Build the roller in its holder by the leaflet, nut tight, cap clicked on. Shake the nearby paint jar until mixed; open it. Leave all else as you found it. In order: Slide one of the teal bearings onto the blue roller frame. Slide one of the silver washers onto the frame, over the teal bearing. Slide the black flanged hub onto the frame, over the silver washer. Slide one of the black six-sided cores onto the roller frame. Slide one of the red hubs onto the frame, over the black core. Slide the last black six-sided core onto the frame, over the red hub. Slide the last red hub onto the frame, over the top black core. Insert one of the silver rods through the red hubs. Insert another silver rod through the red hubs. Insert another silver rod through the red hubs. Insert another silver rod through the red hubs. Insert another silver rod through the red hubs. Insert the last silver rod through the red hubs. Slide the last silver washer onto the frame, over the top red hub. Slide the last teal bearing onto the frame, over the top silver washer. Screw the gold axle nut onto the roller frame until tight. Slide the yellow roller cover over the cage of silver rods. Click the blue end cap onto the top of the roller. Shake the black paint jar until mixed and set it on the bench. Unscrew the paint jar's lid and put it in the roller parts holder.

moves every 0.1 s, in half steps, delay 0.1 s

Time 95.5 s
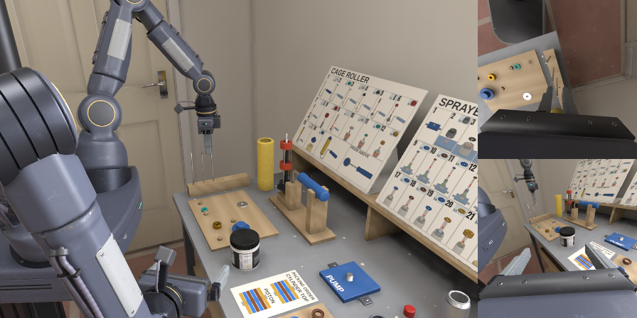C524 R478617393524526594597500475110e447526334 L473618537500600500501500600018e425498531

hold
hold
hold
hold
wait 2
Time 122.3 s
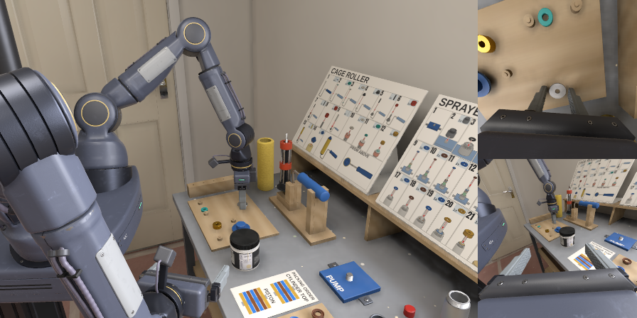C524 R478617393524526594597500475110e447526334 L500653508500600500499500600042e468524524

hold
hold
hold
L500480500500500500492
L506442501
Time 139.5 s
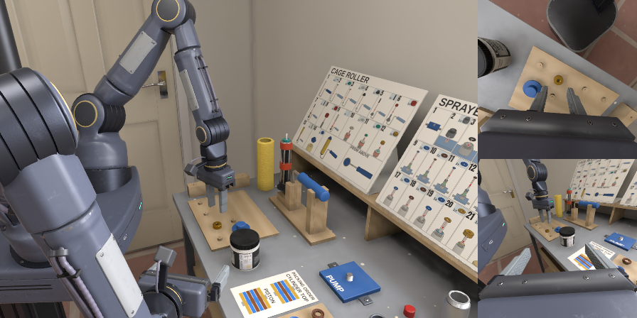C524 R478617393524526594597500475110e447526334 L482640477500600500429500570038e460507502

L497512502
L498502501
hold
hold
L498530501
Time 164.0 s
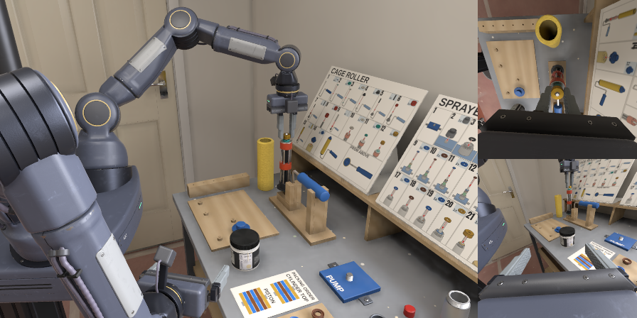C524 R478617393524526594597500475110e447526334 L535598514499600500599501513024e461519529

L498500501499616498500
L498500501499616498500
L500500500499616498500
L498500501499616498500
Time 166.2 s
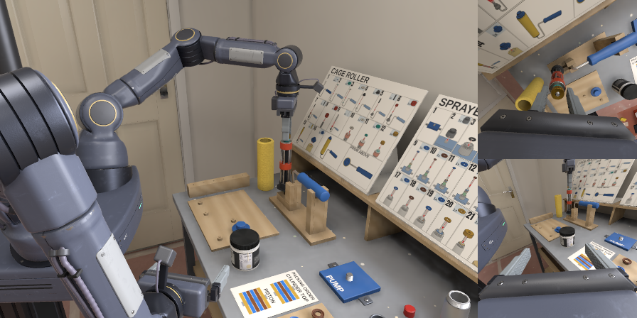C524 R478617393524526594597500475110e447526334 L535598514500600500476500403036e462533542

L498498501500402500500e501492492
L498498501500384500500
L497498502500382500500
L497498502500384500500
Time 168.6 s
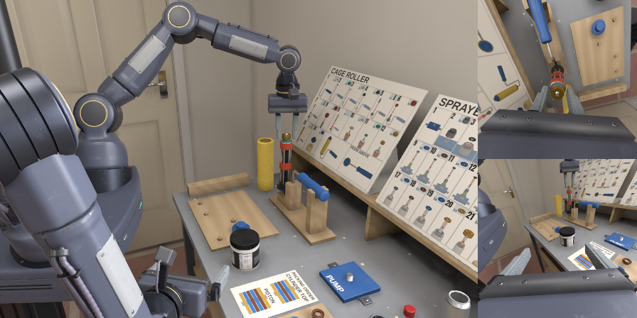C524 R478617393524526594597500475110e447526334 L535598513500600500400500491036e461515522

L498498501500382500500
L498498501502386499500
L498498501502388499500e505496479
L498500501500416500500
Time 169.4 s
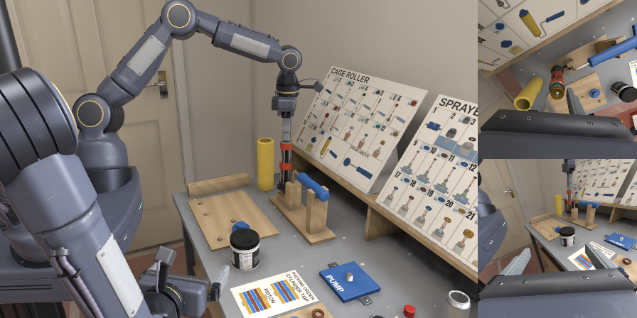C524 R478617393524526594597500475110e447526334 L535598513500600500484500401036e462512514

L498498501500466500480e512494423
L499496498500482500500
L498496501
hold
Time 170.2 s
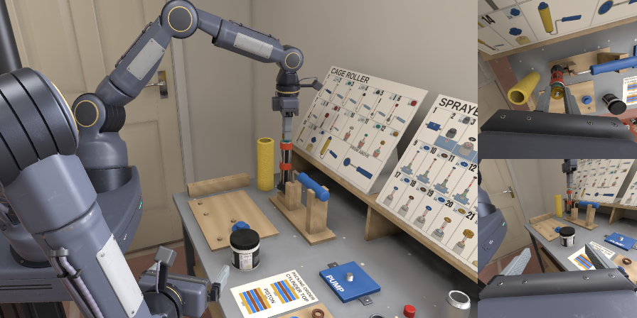C524 R478617393524526594597500475110e447526334 L535598513499600500503500400025e463510502

L497500502500546500500
L498500501500594500500
L497500502499610498500
L497500502499610498500
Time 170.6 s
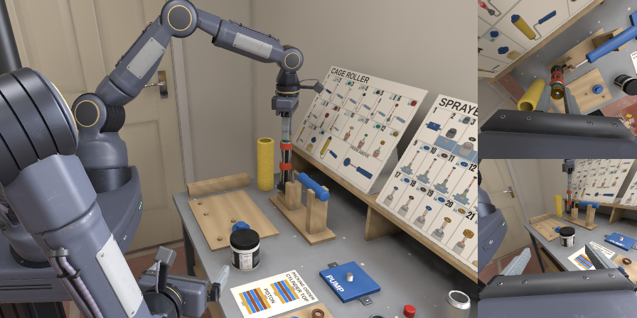C524 R478617393524526594597500475110e447526334 L535598513499600500460500408025e463510505

L498500501500614500500
L498500501500612500500
L497500502500612500500
L497500502500610497500
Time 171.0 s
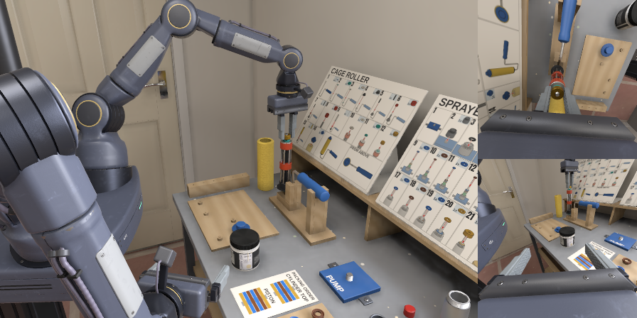C524 R478617393524526594597500475110e447526334 L535598513499600500405499469025e462511510

L497500502500612497500
L500500503500612500500
L500500503500612500500
L497500502499610498500
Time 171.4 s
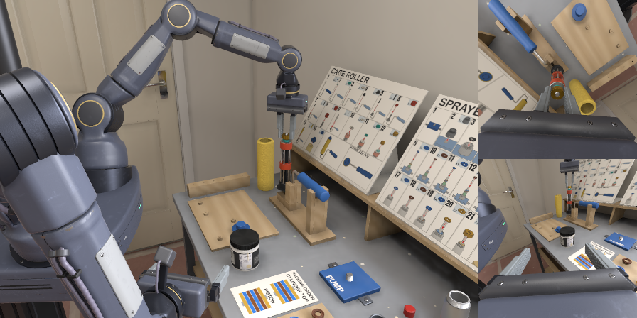C524 R478617393524526594597500475110e447526334 L535598513499600500414499551025e462512515

L497500502500610497500
L498500501500612497500
L500500503500614500500
L500500503500612500500
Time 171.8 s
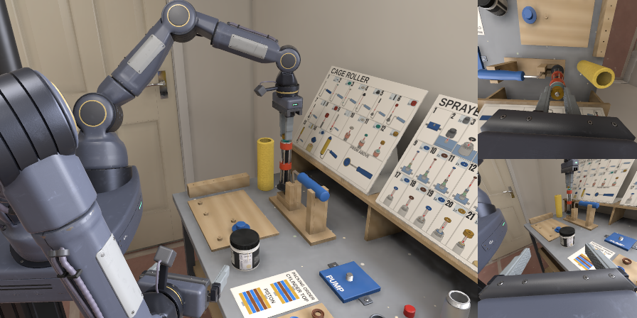C524 R478617393524526594597500475110e447526334 L535598513500600500480500598025e461513520

L498500501499612498500
L498500501500612500500e501516526
L498500501502612499500
L498500501499612498500
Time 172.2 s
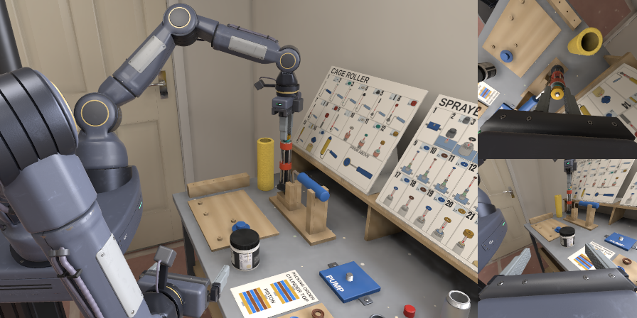C524 R478617393524526594597500475110e447526334 L535598514499600500560501580025e461516525

L500500500499610498500
L500500500502610499500
L500500500500612497500
L500500500499612498500
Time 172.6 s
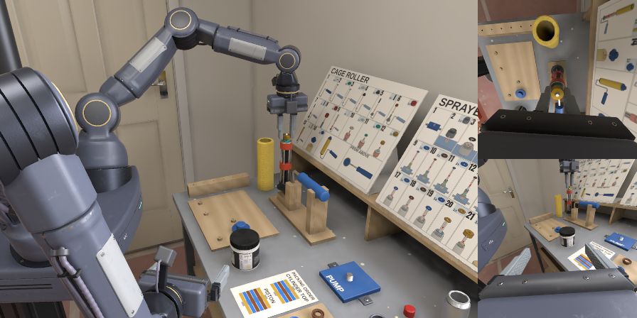C524 R478617393524526594597500475110e447526334 L535598514499600500600501508025e461519529

L500500500499612498500
L500500500499610498500
L497500500499612498500e502520520
L497500500499614498500
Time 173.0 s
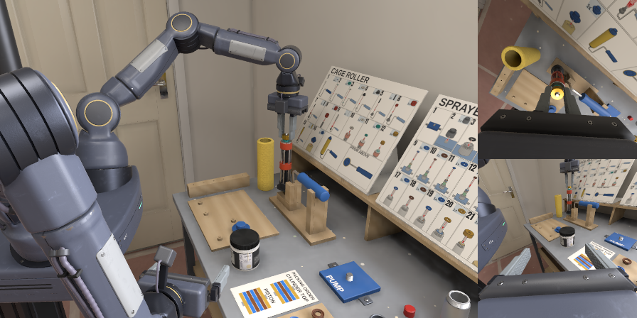C524 R478617393524526594597500475110e447526334 L535599514499600500573501432025e462522533

L498500501499612498500
L498500501500606500500
L497500500500570500500
hold
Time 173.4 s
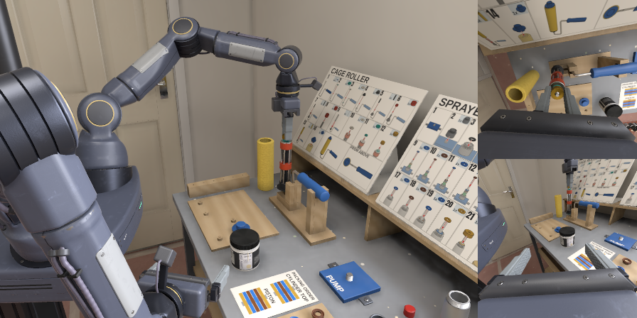C524 R478617393524526594597500475110e447526334 L535599513499600500505500400025e462525536

hold
hold
L498500501500504500514
L498500501500504500512
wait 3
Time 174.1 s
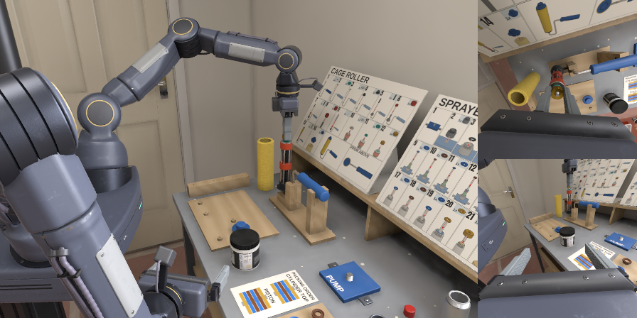C524 R478617393524526594597500475110e447526334 L535599513500600500501500400024e462526537

hold
L496480501500496500500
L493448505500486500500
L491444511500464503500
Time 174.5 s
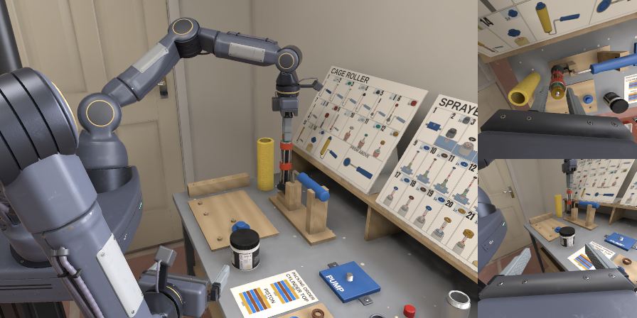C524 R478617393524526594597500475110e447526334 L535597514499600500501500400036e461525536

L487474519499434506500
L483500524497416507500
L482506527497412507500e491498509
L482506527495412506533
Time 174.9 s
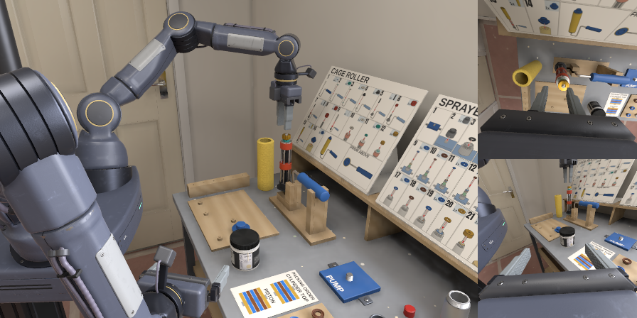C524 R478617393524526594597500475110e447526334 L533591517496600498544500410036e459521535

L483506524493410505500
L483504524493410505500
L483504524493410505500
L484506526492410503500
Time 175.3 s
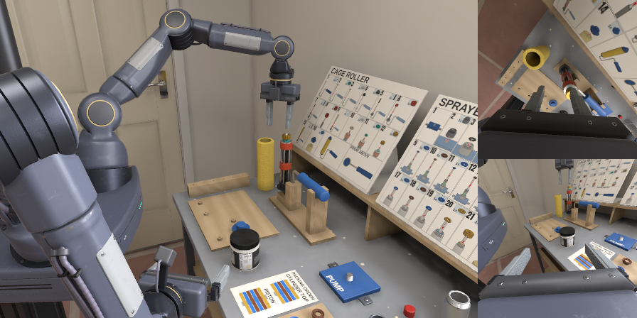C524 R478617393524526594597500475110e447526334 L530592523496600491591500458058e455519538

L487506526493410500500
L487506526492408499500
L487506524493412497500
L487508526493412497500
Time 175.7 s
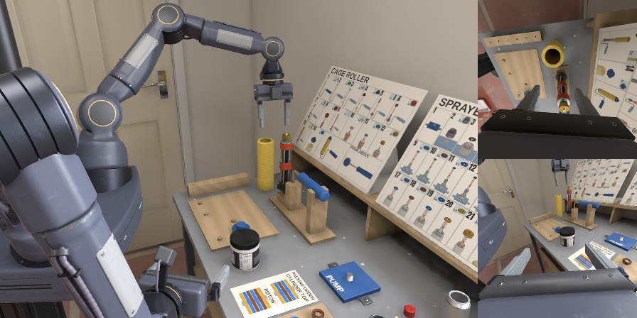C524 R478617393524526594597500475110e447526334 L527594528504599485597500525069e449515539

L488512528495412496500
L489518530494410495500
L488522528495410493500
L486530529497414492500e484484491
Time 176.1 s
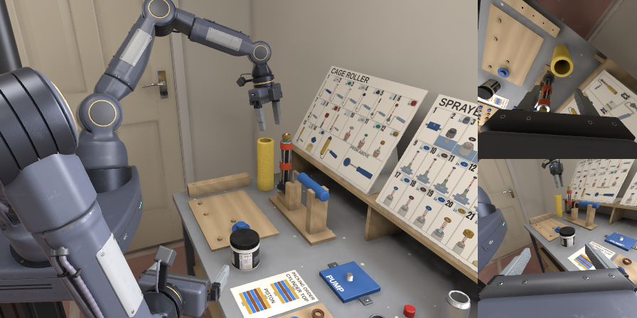C524 R478617393524526594597500475110e447526334 L525597534517598487560500580069e442510538

L487540526498426494500
L489540520499448496500
L496528508499474498500
L497514502
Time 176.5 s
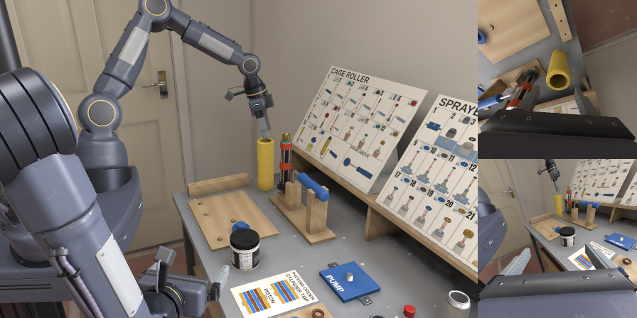C524 R478617393524526594597500475110e447526334 L523605540525597497511500599069e441507536

L498504501500500500500
hold
hold
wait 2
L498524501
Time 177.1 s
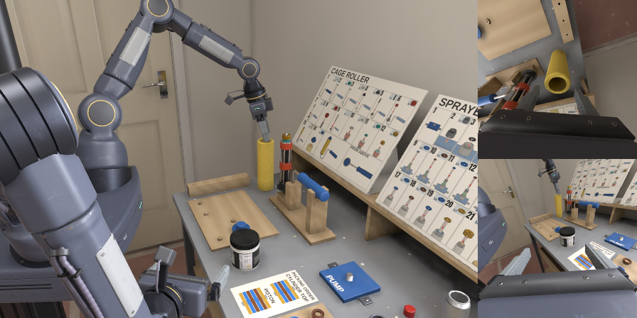C524 R478617393524526594597500475110e447526334 L523607540525597498507500600069e442508536

L500550500
L497558500502500499500
L497548500
L497530500
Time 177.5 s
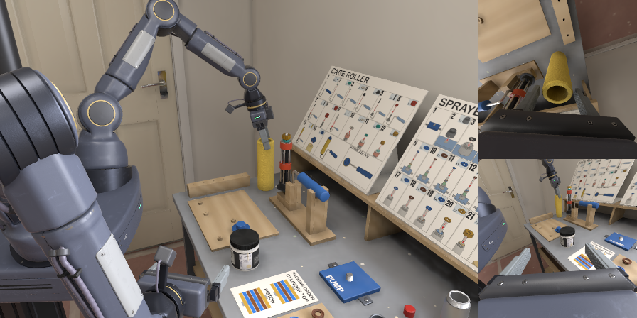C524 R478617393524526594597500475110e447526334 L523616540526597498507500600069e446511537

L498516501
L498508501
hold
L497498500
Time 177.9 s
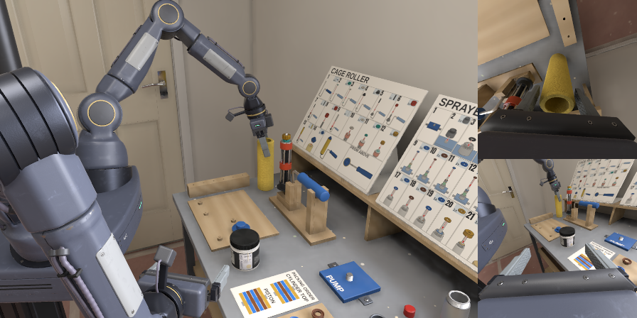C524 R478617393524526594597500475110e447526334 L523621540526597499508499600069e448513538

L497498500499500498481
hold
hold
hold
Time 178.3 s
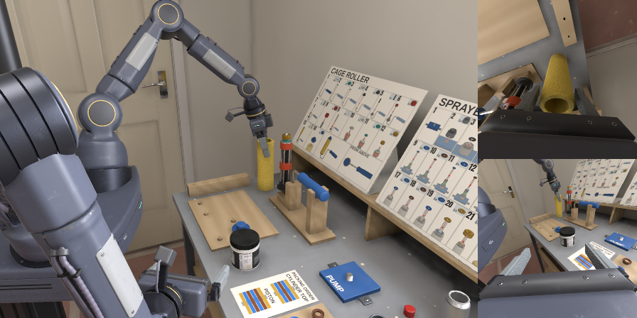C524 R478617393524526594597500475110e447526334 L523621540526596498507500600069e448513538

hold
hold
L499490498
L502454496500500500492
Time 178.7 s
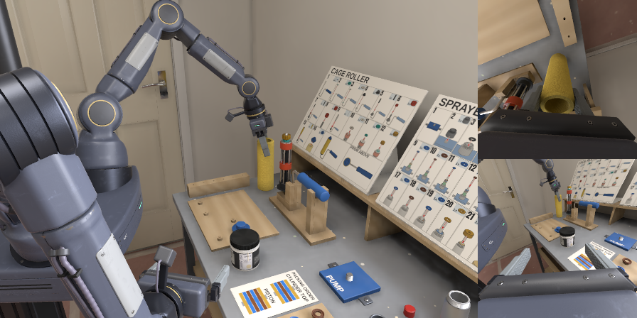C524 R478617393524526594597500475110e447526334 L523621540526596498507500600056e448513538

L507414493
L514394485500498500500
L518396477500496500500
L523394474500494500500
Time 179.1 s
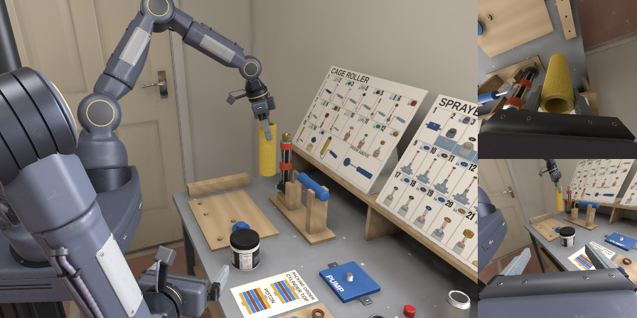C524 R478617393524526594597500475110e447526334 L525603537526596498506500600055e443507535

L522400475
L523398477500496500500
L521400478500496500500
L521400478500496500500
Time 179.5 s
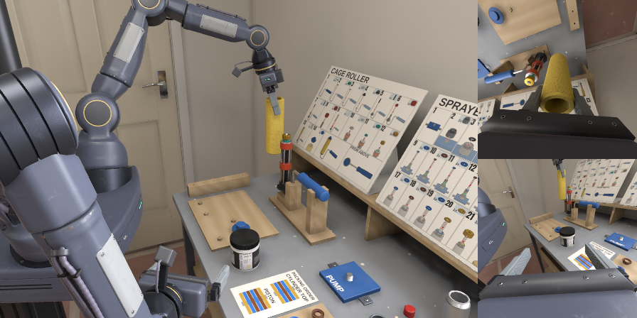C524 R478617393524526594597500475110e447526334 L530580532526596499503500600055e440502530

L523400477500496500500
L521408478500496500500
L518424480500496500500
L511462488
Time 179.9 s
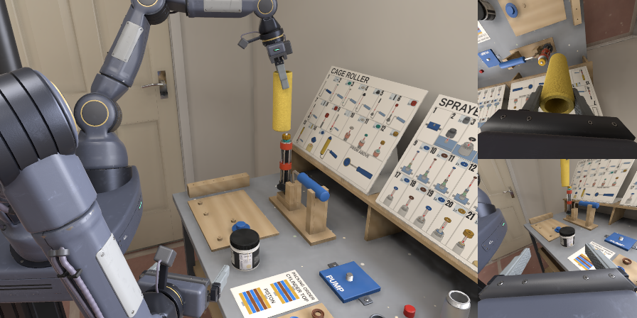C524 R478617393524526594597500475110e447526334 L535560527526597500500500600055e441501526

L504494495
L498506501
hold
hold
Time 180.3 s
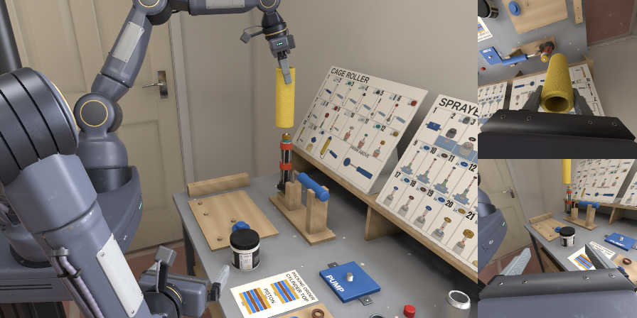C524 R478617393524526594597500475110e447526334 L537558526526597500499500600055e443501525

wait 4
L498498470
L498500441
L498508438
L499520457
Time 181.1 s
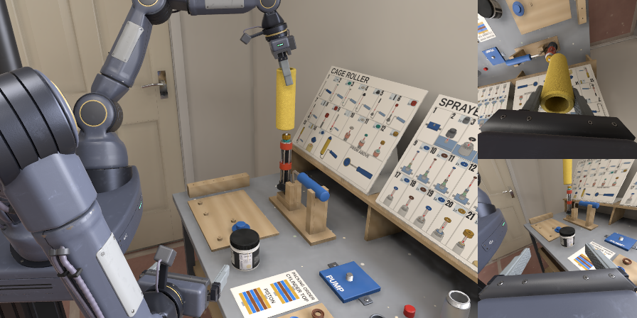C524 R478617393524526594597500475110e447526334 L537558520526597500499500600055e443501523

L498532477499500498500
L498538494
L497532502
L498528501e506508508
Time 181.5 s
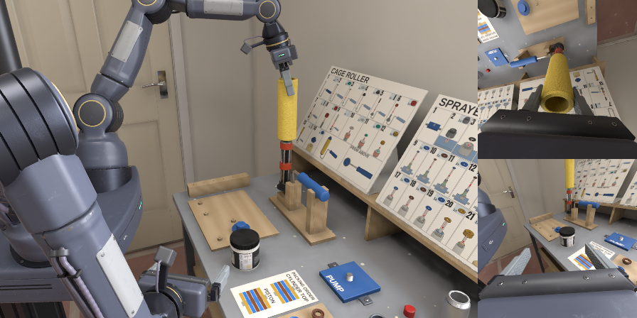C524 R478617393524526594597500475110e447526334 L537565513527596500499500600055e443501522

L497536500e509508509
L498552501e510508508
L498566501
L498580501
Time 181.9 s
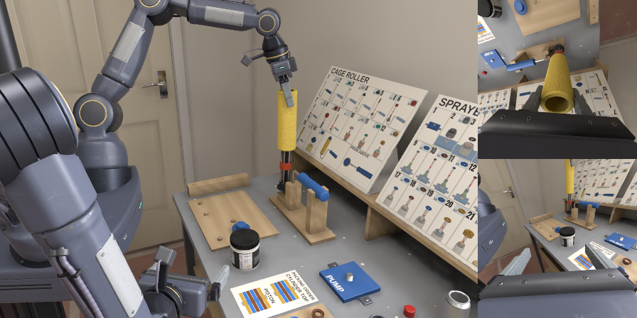C524 R478617393524526594597500475110e447526334 L537573513527596500499500600055e445502523

L498588501
L498588501
L498590501
L498582501
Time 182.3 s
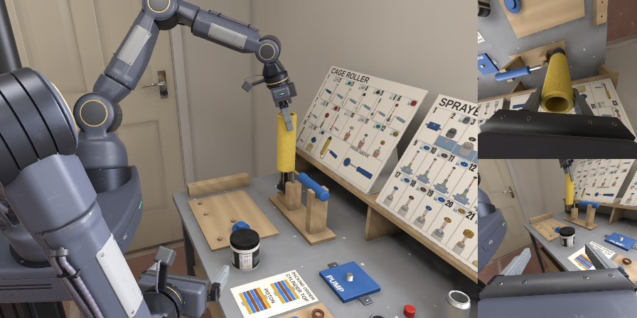C524 R478617393524526594597500475110e447526334 L537592513526596500499500600055e450506524

L498560501
L497536500
L497514500
hold
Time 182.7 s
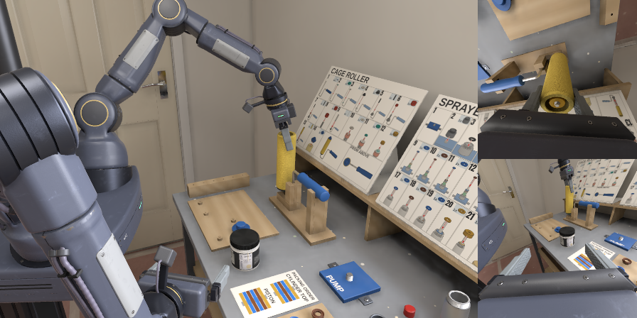C524 R478617393524526594597500475110e447526334 L537605514526596500499500600055e454509525

hold
L498510501500500500514
hold
hold
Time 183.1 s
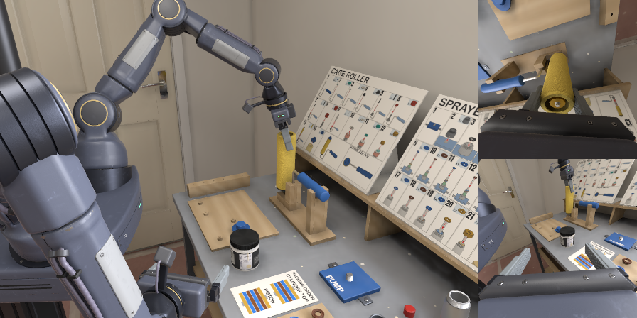C524 R478617393524526594597500475110e447526334 L537605513527596501499500600055e454509524

hold
hold
hold
L490492500
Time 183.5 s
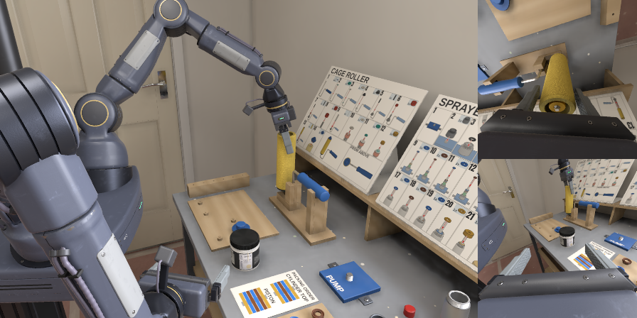C524 R478617393524526594597500475110e447526334 L537607514526596501499500600069e455510525

L458490500
L424488497
L417500480500500503500
L430520459500500507500
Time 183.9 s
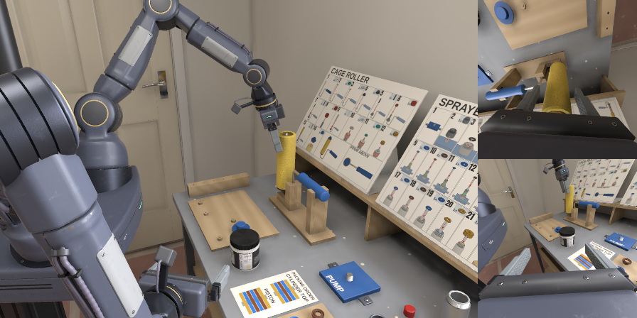C524 R478617393524526594597500475110e447526334 L526605513527596501499500600069e449505525

L448538443501500512500
L457548432499500513500
L458552427499500516500
L457550428500500514471e538518471
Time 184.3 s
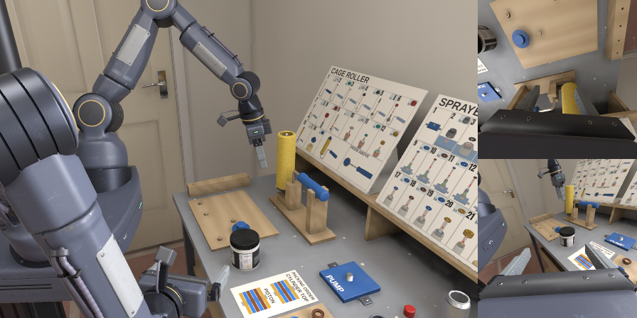C524 R478617393524526594597500475110e447526334 L516614499519598500499500600069e449503520

L456550426499500513500e539520468
L457552428499500513500
L458550429499500513500
L458552429499500513500
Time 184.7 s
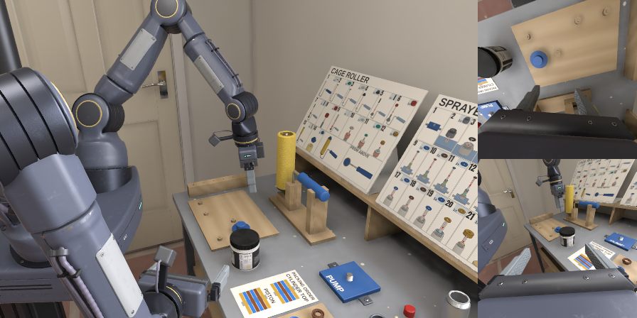C524 R478617393524526594597500475110e447526334 L507625484508600501499500600069e457507513

L464556438498500511500
L470558450499498508500
L482542471499500506500
L491524491
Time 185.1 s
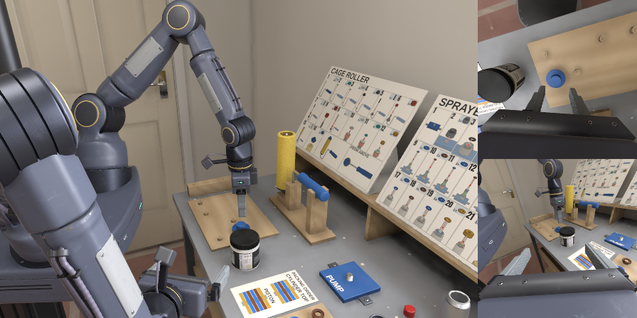C524 R478617393524526594597500475110e447526334 L500638471501600500498500600041e466513502

L498508501
hold
hold
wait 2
L497530502
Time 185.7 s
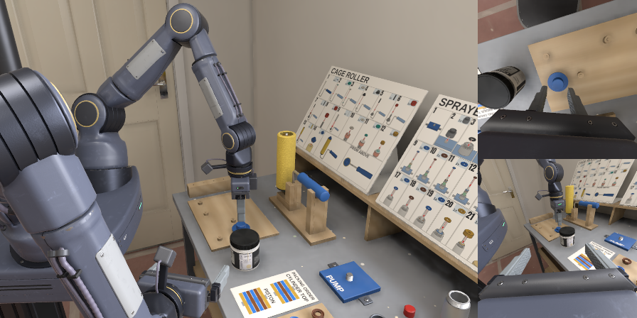C524 R478617393524526594597500475110e447526334 L499639470500600500499500600040e468515501

L495556503
L495550503
L497526502
L497510502
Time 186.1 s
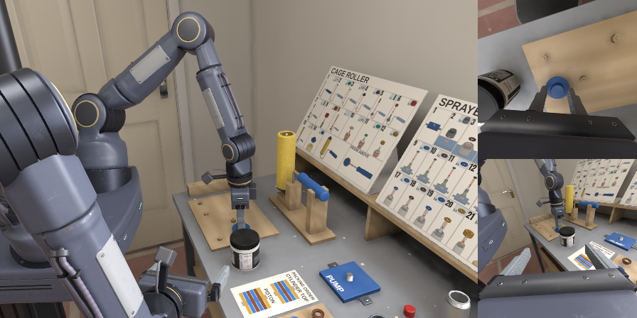C524 R478617393524526594597500475110e447526334 L499648471500600500499500600040e472520498

hold
hold
L498498501500498500481
hold
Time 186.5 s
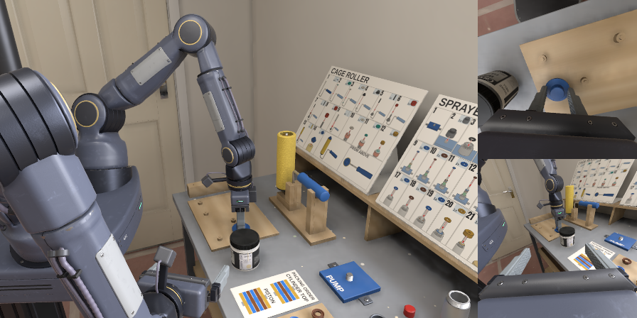C524 R478617393524526594597500475110e447526334 L499649471500600500499500600040e473521497

L498498501500500500500
hold
hold
hold
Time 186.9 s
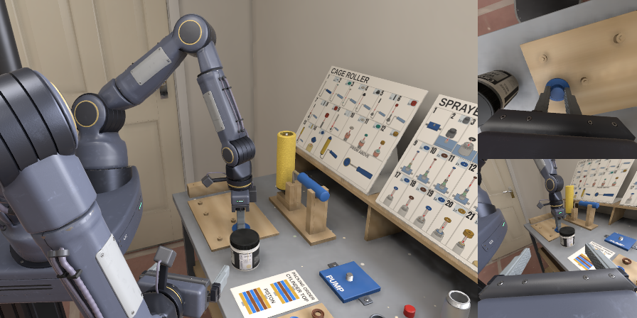C524 R478617393524526594597500475110e447526334 L499649471500600500498500600027e473521497

L500492503
L506458508500500500492
L516422516
L529410528
L543414541
